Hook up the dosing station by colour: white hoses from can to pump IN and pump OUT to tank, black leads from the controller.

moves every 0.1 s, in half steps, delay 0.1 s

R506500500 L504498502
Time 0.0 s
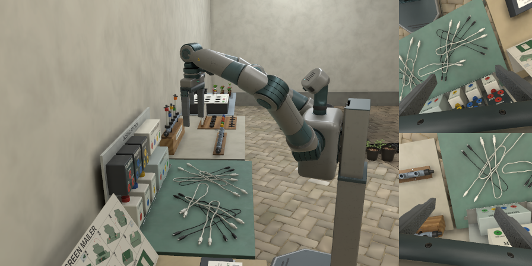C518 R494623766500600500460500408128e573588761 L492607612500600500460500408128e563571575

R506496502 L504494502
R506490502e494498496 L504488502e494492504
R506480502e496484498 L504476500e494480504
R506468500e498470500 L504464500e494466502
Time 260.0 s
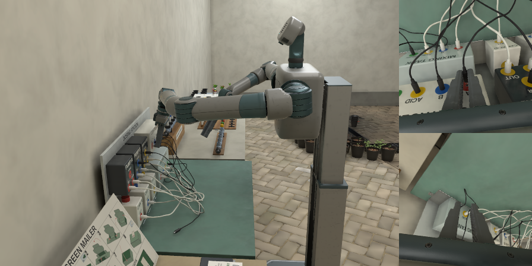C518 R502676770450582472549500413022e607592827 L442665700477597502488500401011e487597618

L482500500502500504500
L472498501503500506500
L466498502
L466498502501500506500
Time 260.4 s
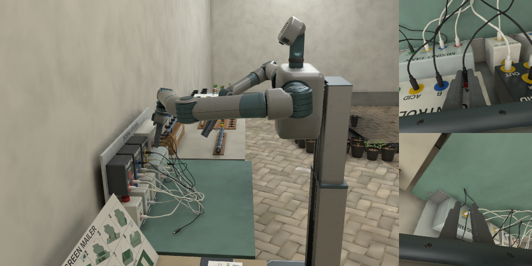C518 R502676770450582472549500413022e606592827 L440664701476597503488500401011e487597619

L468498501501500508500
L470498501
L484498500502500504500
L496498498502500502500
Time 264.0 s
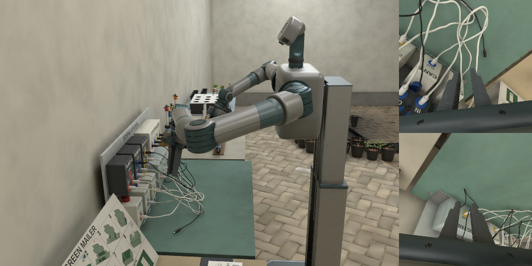C518 R502676770450582472549500413022e607592827 L467670618483597483570500429022e500602547

L530600402500492500500e559536429
L526604409e558538437
L516614428500494500500
L506622447
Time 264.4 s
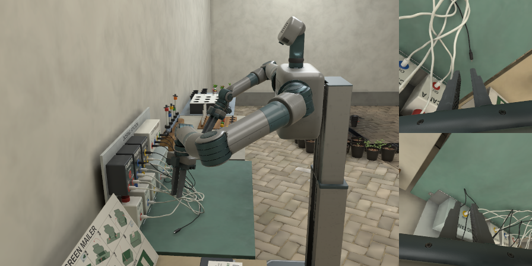C518 R502676770450582472549500413022e607592827 L471687602484597482573500432022e511608534

L499616470
L497600486
L498566496
hold
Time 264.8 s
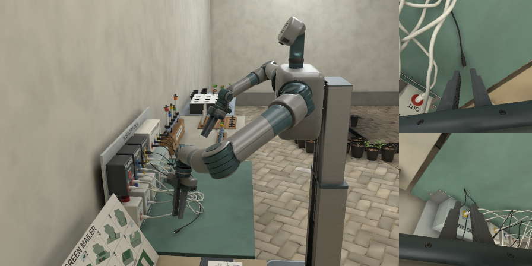C518 R502676770450582472549500413022e607592827 L472707595484597482575500434022e515617532

hold
hold
hold
hold
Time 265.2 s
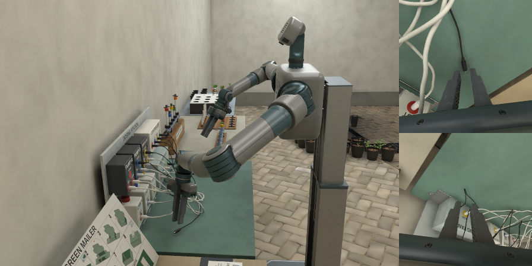C518 R502676770450582472549500413022e607592827 L471711595484597482575500434022e515620533

L500520500
L500540500e496516515
L500552500e496522517
L500550500e496522517
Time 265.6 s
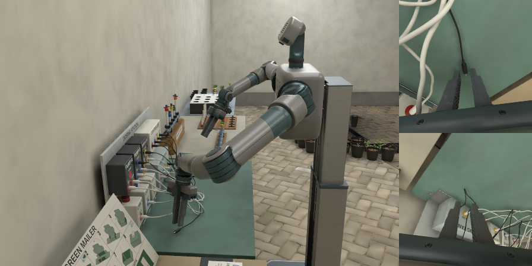C518 R502676770450582472549500413022e607592827 L471715595484597482575500433022e515621534

L502538500
L502526500
L502514500
hold
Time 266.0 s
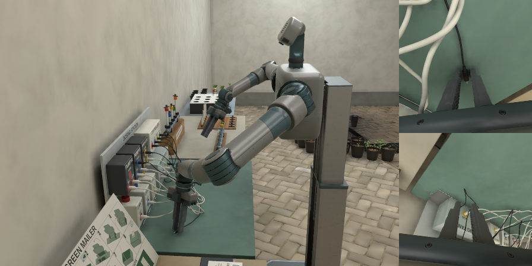C518 R502676770450582472549500413022e607592827 L471721596484597482575500434022e515624536

hold
L500500498500500500478
hold
hold
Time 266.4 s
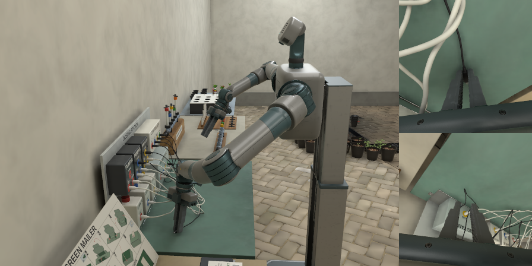C518 R502676770450582472549500413022e607592827 L471722596484597482575500433011e515625536

hold
hold
hold
L506476503509500493500
L513450511518500484500
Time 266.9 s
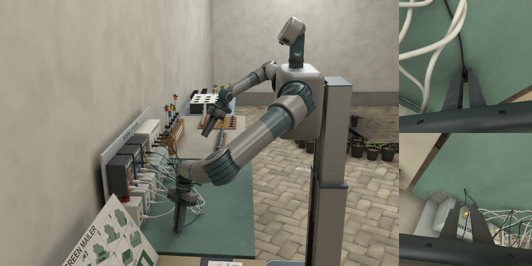C518 R502676770450582472549500413022e607592827 L471722596484597482575500433011e515625536

L532424519527504475500
L559418524529508473500
L591434526522516480500e528468457
L617458526513520489500e528480463
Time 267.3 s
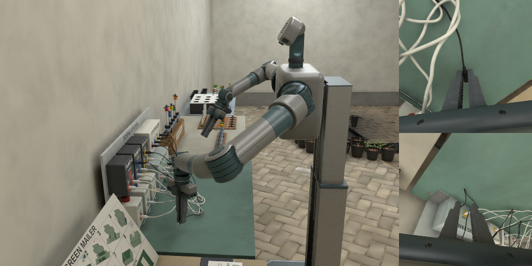C518 R502676770450582472549500413022e607592827 L477710599496600496573500431011e517619530

L637480523504526496500
L639488523498530502500
L627476523495540507500
L599458522493552511500
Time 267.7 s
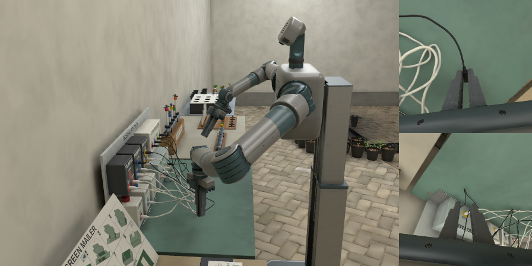C518 R502676770450582472549500413022e607592827 L499706603498600499561501421011e522617525

L532432517491560513500e479470508
L467416510491562513500e471446507
L414408501493556513500e470430505
L391410498495548513500
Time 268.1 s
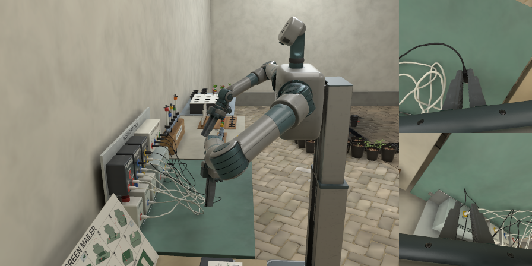C518 R502676770450582472549500413022e606592827 L503695606489599497531500405011e521614525

L383412494497542512500
L381412495499536510500
L381412495499532510500
L381412497501528508500
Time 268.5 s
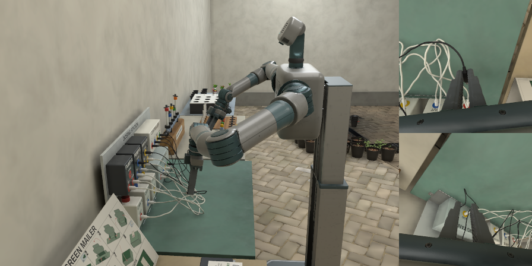C518 R502676770450582472549500413022e606592827 L483681605483598498508500400011e518603525

L381412497501522508500e478448516
L383412496501518506500
L383412494501514506500
L385414494500510504500
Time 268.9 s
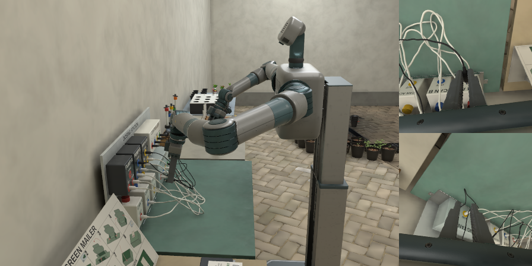C518 R502676770450582472549500413022e606592827 L463667605479598501495500400011e515595527

L385418494500508504500
L387428496500508504500
L403466496
L424508500498504504500
